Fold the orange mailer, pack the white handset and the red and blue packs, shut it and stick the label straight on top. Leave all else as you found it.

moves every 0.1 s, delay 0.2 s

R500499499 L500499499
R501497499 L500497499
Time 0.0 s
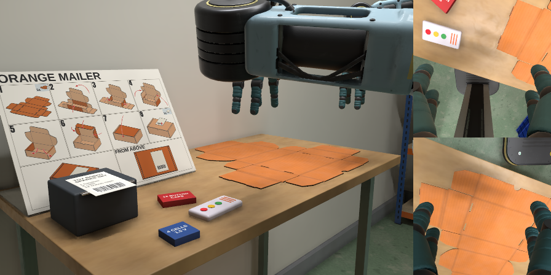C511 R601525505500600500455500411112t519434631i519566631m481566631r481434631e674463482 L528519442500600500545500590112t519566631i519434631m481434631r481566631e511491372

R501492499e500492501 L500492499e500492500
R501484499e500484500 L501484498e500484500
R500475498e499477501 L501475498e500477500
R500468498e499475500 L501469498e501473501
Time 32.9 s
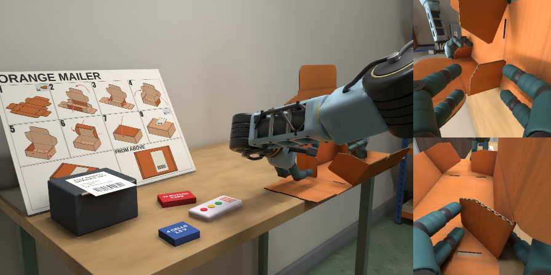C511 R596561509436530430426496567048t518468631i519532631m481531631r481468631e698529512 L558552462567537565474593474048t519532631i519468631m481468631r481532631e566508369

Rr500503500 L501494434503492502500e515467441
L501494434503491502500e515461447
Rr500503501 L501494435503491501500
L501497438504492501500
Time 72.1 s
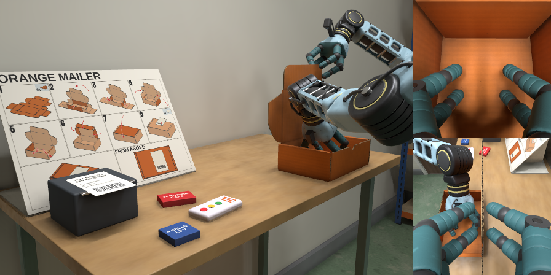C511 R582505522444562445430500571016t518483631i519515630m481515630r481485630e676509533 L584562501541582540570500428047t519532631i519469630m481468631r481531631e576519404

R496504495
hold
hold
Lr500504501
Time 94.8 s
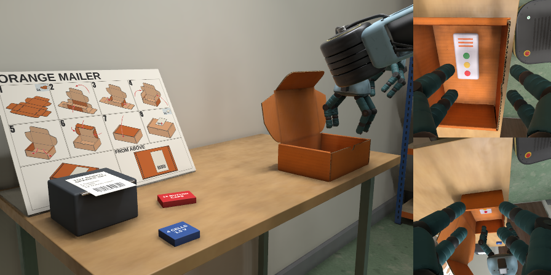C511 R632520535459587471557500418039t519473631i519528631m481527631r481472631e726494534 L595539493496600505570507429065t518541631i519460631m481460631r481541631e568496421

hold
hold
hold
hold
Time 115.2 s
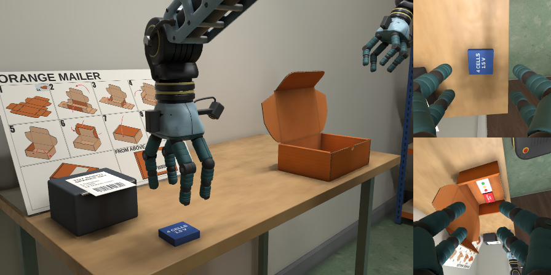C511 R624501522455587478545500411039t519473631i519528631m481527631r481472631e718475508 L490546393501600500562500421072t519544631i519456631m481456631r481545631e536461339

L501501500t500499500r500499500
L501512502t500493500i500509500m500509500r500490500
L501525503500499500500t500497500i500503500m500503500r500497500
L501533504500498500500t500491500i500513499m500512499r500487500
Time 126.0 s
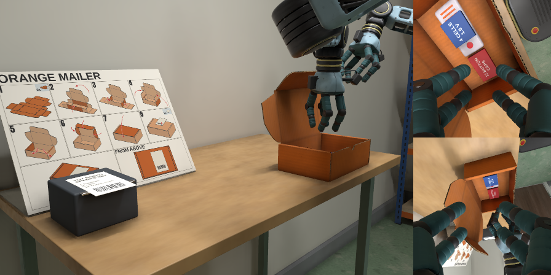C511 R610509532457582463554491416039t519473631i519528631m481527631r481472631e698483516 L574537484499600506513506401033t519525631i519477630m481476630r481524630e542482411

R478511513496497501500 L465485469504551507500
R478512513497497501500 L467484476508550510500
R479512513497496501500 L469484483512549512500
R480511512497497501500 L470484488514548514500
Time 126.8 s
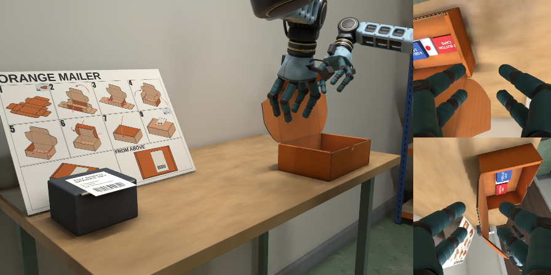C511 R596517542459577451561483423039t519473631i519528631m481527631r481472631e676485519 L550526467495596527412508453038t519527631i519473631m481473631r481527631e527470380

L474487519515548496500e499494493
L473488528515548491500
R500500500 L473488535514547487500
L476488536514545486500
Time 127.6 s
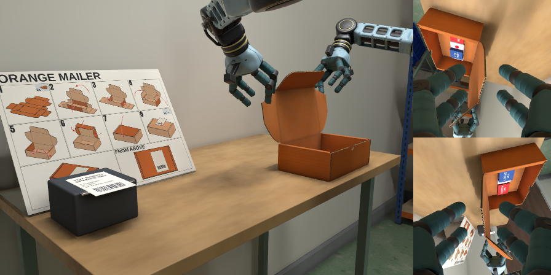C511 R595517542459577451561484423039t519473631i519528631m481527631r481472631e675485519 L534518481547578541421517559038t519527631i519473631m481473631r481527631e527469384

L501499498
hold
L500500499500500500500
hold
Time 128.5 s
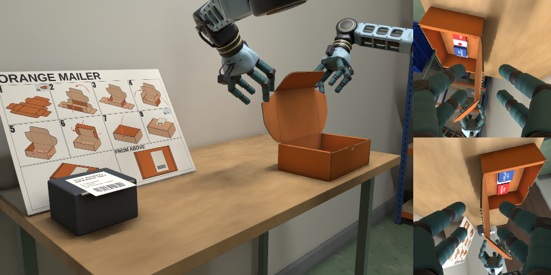C511 R595517542459577451561484423039t519473631i519528631m481527631r481472631e675485519 L534517482550577540424516563038t519527631i519473631m481473631r481527631e527470386

hold
hold
R502500493501508499500t500510500i500489500m500490500r500511500 L505505500500499500500t500490500i500510500m500510500r500490500
R502500488502516498500t500507498i500488497m500488497r500513497 L509510501t500492498i500512497m500512497r500489497
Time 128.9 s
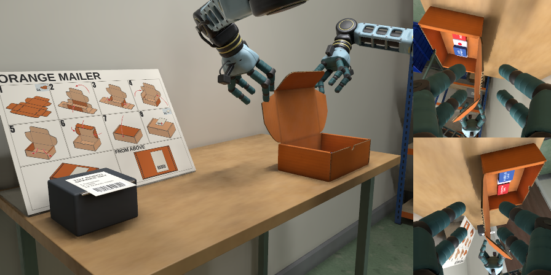C511 R595517543459577451561484423039t519473631i519528631m481527631r481472631e675485519 L534517482550577540424516563038t519527631i519473631m481473631r481527631e527470386

R503501483502522497500t500503500i500497500m500497500r500504500 L513513502500498499500t500497500i500504500m500504500r500497500
R503500482502523498500t500503500i500496500m500496500r500503500 L514514503t500497500i500504500m500504500r500497500
R503500482502523498500t500510497i500485495m500485495r500515494 L513514505t500497501
R503500483502523498500t500503501i500497501m500497501r500502501 L512515506r500497501
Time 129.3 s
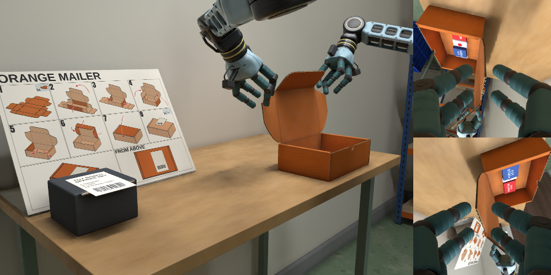C511 R595517539453579461546484412024t519479630i519520630m481520630r481481630e682487517 L536520483550576541423517562024t519521630i519481630m481481630r481520630e528471386

R502501483502523497500t500507498i500489496m500489496r500512496 L511515507t500491497i500515495m500515495r500486496
R502501483502523497500t500514494i500479489m500479489r500521489 L510514506t500499500i500500501m500500501r500499500
R502500482503523497500t500497501i500505502m500505502r500495502 L508510504i500497501m500497501
R502500482503523497500 Lr500505502
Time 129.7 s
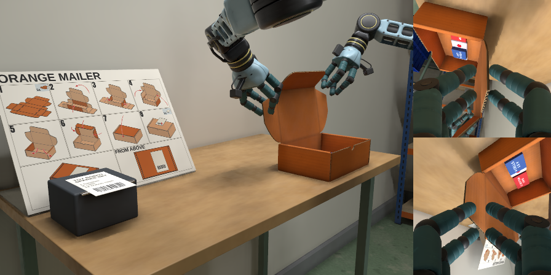C511 R596518534447582478519486403006t519487629i519510628m481509628r481491628e692489514 L540525485550576541423518561009t519514630i519489629m481488629r481513629e529474388

R502501482503523497500r500489504 Lt500502501m500497501
R501502483502522497500m500506502
R497507487501517498500
R492513492501511499500
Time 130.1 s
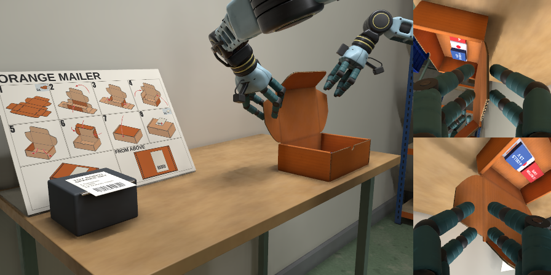C511 R596518529446584496491490401016t519483631i519515631m481515631r481485631e698489512 L542528486550576541423517561017t519517631i519483631m481483631r481517631e530475389

R488519496
R487520499
R491515499
hold
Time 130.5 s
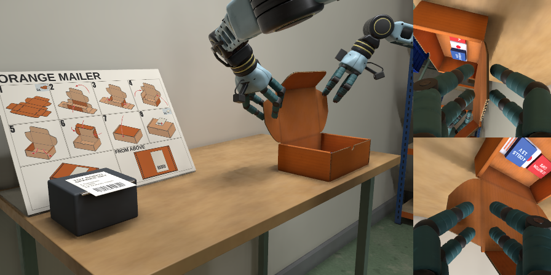C511 R593523526447585504478491403018t519483631i519517631m481517631r481483631e697492510 L542528486550576541423517561018t519517631i519483631m481483631r481517631e530475389

R500502499
hold
hold
Rt500504500i500495500m500495500r500504500 Lt500494500i500505500m500505500r500495500
hold
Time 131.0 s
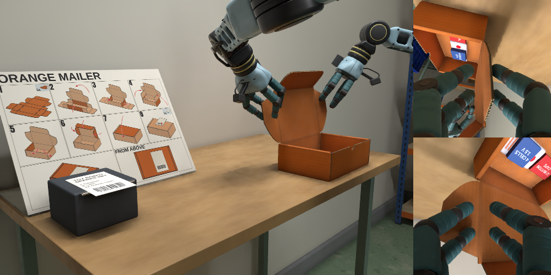C511 R592526526447585504478491403018t519483631i519517631m481517631r481483631e695494509 L542527486550576541423517561018t519517631i519483631m481483631r481517631e530475389

Rt500504500i500495500m500495500r500504500 Lt500494500i500505500m500505500r500495500
Rt500504500i500495500m500495500r500504500 Lt500500499i500505500m500505500r500495500
Rt500504500i500495500m500495500r500504500 Li500505500m500505500r500495500
Rt500504500i500495500m500495500r500504500 Lt500502500i500505500m500505500r500495500
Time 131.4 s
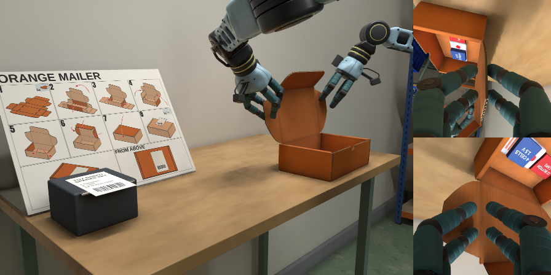C511 R592526526447585504478491403009t519487631i519512631m481512631r481487631e695494509 L542528486550576541423517561008t519511632i519488631m481488631r481512631e530475389

Rt500504500i500495500m500495500r500504500 Li500505500m500506500r500495500
Rt500504500i500496500m500496500r500504500 Li500503500m500501500r500499500
Rt500504500m500497500r500504500 Lt500492497i500510495m500512494r500489494
Rt500504498i500493497m500493497r500506497 Lt500482491i500523485m500526483r500474484
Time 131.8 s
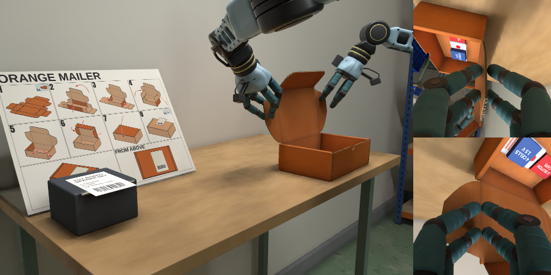C511 R592526526447585504478491403000t519492631i519506631m481507631r481492631e695494509 L542527486550576541423517561004t519514631i519493631m481492632r481508632e530475389

R501499501500496501500t500507497i500488495m500489495r500511495 L502499498499495501500t500474484i500534472m500537470r500463470e498496496
R501500504499488502500t500503498i500493497m500493497r500506497 L506498496499487503500t500475483i500535469m500539466r500461467
R502500506498480503500t500503499r500505498 L509497494498479504500t500476484i500535470m500538467
R502500507498476504500m500494498 L511497492498476504500t500476485m500538468
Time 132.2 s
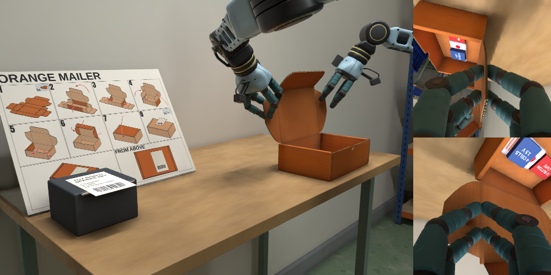C511 R592526527447585503479491403000t519493631i519505631m481505631r481493631e695494509 L542528486549576541422517560000t519509629i519496629m481494630r481507630e529475389

R502500507499475505500t500503499r500505498 L512497493498475504500
R501500507499477505500i500495498m500495498 L512498493499474504500
R502501503500487503500 L513498494499474504500
R502500497502503502500r500505498 L513498495500474504500
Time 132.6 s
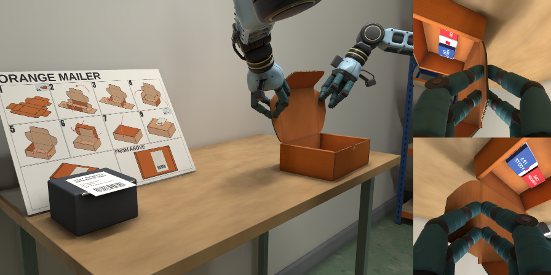C511 R592527529445582486509488401000t519493631i519505631m481505631r481493631e694492511 L545527484531580551407514534000t519509629i519497629m481494630r481507630e527472381

R504500491504516501500r500504498 L513498496500474504500
R504499487505523501500t500502498 L514499496501474504500
R504499486505525501500t500502499 L513499497501474504500e502506507
R502499486505526502500 L513499498502473505500
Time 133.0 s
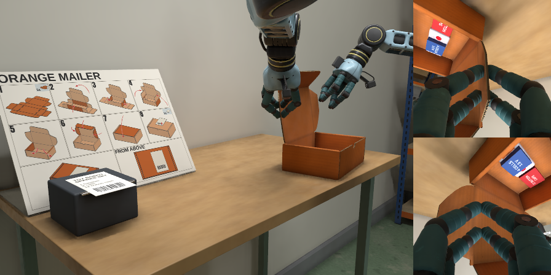C511 R593527528443581490506491401000t519493631i519505631m481505631r481493631e696491511 L548527483510581557400509505000t519509629i519497629m481494630r481507630e527471377

R501500487504526502500 L512500499502473505500
R501501487504526503500i500496498 L513500500503473505500
R501501486505526503500e498520481 L513500500503474505500
R501501486505526504500m500496498e494524478 L513501500504474505500
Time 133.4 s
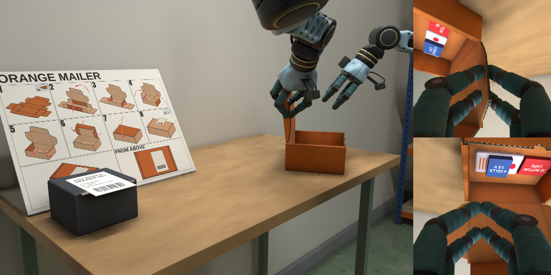C511 R593527525442580512475496403000t519492631i519505631m481505631r481492631e701493507 L552527482487580558403504474000t519509629i519497629m481495630r481507630e528474380

R500501485505525505500r500504498 L514501500505474505500
R500502485505525506500 L514502500506474506500
R499503485506525507500 L515503500507474506500
R499503485506525508500m500496498 L515503501508475506500i500533472r500461467
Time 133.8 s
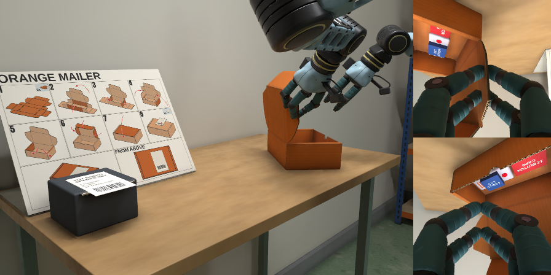C511 R594527521445576533448500415000t519492631i519505631m481505631r481492631e699500500 L556527482466576555416501446000t519509629i519497629m481494630r481507630e532481388

R499503487505520507500 L513503501507480505500
R500501491504512504500t500502499 L508502500505487504500
R500501496502505502500
hold
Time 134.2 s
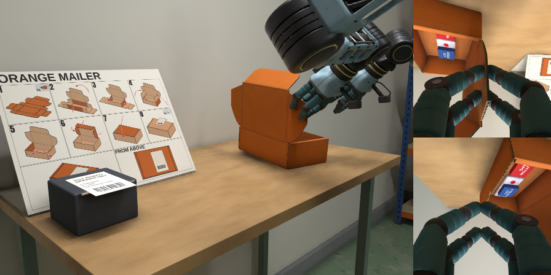C511 R593528517449570551428499430000t519492631i519505631m481505631r481492631e695508491 L560528483449570549431501427000t519509629i519497629m481494630r481507630e539489397

R500500499
hold
R502502496503500503500 L504502498503500504500
R505506491508501508500m500497498r500503498 L509506495509500510500
R509510487513501513500 L513511492513500514500
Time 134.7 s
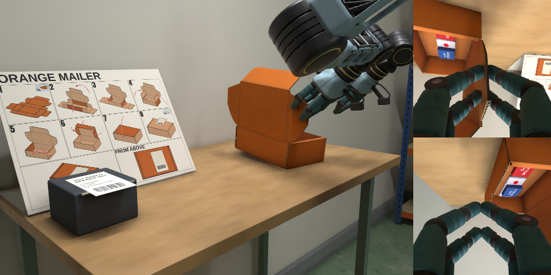C511 R593528516451568554425499433000t519492631i519505631m481505631r481492631e695509489 L561528483445569548435501424000t519509629i519497629m481494630r481507630e541490399

R512512486516500516500i500497498 L514514490516500517500
R513514487517499517500 L513515488517500518500
R513516488517499517500 L512517488517500518500e512513501
R512517489517499517500 L510518488517501517500
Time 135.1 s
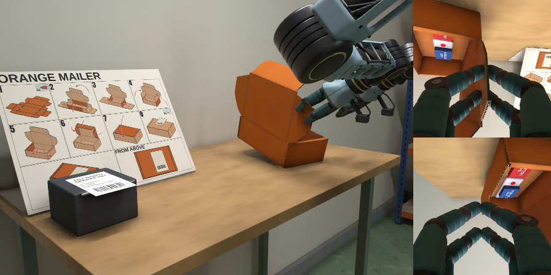C511 R595531513444555562425498434000t519492631i519505631m481505631r481492630e702509484 L564531481437555555435502424000t519509629i519497629m481495630r481507630e543493398

R512518491517499517500 L508518487517501518500i500533473r500461466
R512519492517498517500 L507518487516502518500
R512520493517497516500 L506519486515502518500e518517495
R510517494515497512500i500496498 L504515489512502515500e516516492
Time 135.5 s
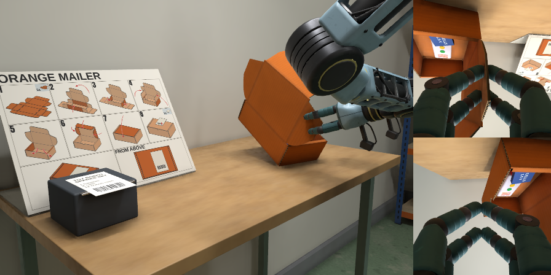C511 R599536511435529570426497433000t519492631i519505631m481505630r481492630e710507477 L567536477429529564434504425000t519509629i519497629m481495630r481507630e548498399

L502510492
R502503498504499503500 L501504496503501504500
hold
hold
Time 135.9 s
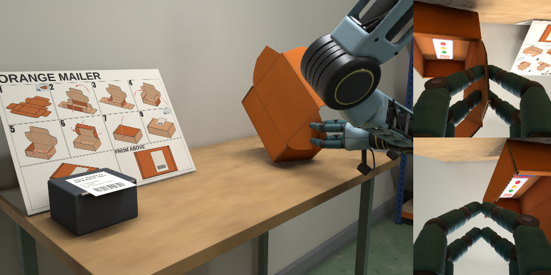C511 R603541509430507572428498430000t519492631i519505631m481505630r481492630e711508475 L568541474427506568432503427000t519509629i519497629m481495630r481507630e553503397

hold
Rt500500499i500498499m500499499r500502499
R501500499t500494500i500506500m500506500r500495500
Rt500487501i500515501m500515501r500487501
Rt500487501i500516501m500516501r500486501 Lt500476486m500538467r500460465
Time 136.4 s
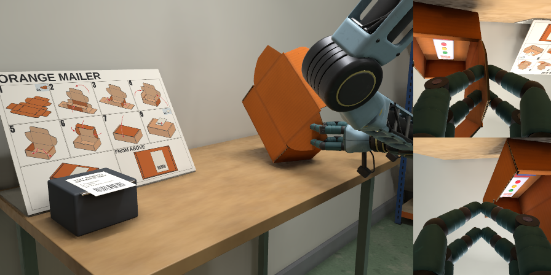C511 R603541509430506571428497430000t519492631i519505631m481506630r481492630e711508475 L568542474428506569431503427000t519509629i519497629m481495630r481507630e553503396

hold
Rm500505500r500495500
Ri500502500r500499500
Rt500501500
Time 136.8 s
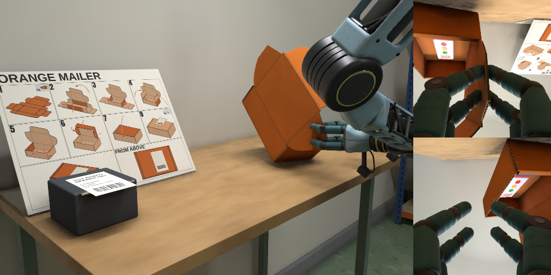C511 R603542509430506571428497430025t519479631i519520632m481520631r481480631e711508475 L568542474428506569431503427000t519509629i519497629m481495630r481507630e553503396

R505499494
R513498486i500499500
R523498484t500501500m500499500r500501501
R531497491r500501501
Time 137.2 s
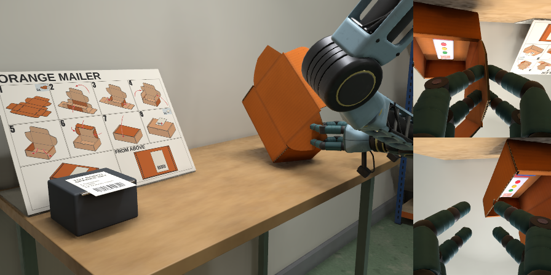C511 R603542508430506571428497430027t519479631i519522632m481522631r481478631e711508475 L568542474428506569431503427000t519509629i519497629m481495630r481507630e553503396

R535497504499500498500r500501500
R534495516495500493500
R529491524488499486500
R521486528481499478500e523454539
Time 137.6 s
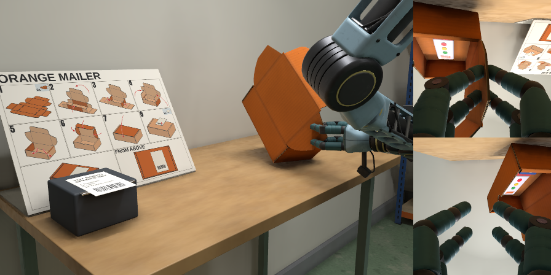C511 R614541506430508571429498430025t519480631i519521632m481521631r481479631e718502476 L568542474428506569431503427000t519509629i519497629m481495630r481507630e553503396

R507482529476499473500e509456549
R490481530473499471500
R475481531472499470500
R465482532471499470500
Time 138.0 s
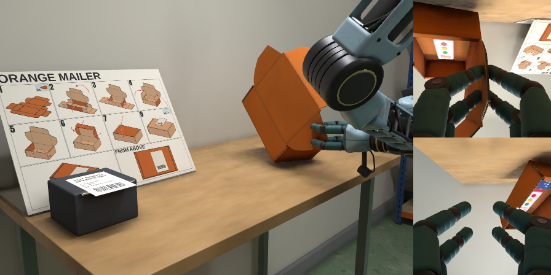C511 R621537516436540565429500430025t519480631i519521632m481521631r481480631e726488488 L568541474427506569431503427000t519509629i519497629m481495630r481507630e553503396

R460481532470499469500
R457481531469498470500
R454482521471498473500 L500499499t500477486i500533474r500460464
R452487506475498477500
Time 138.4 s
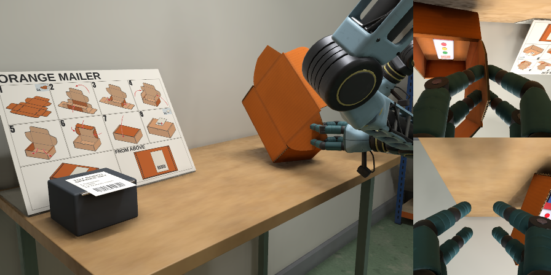C511 R610533529458578546428502431025t519480631i519521632m481521631r481480631e713488503 L568542474427506569431503427000t519509629i519497629m481495630r481507630e553503396

R450493488481498482500
R450499473487499487500
R451503463491499490500
R453506459493500492500
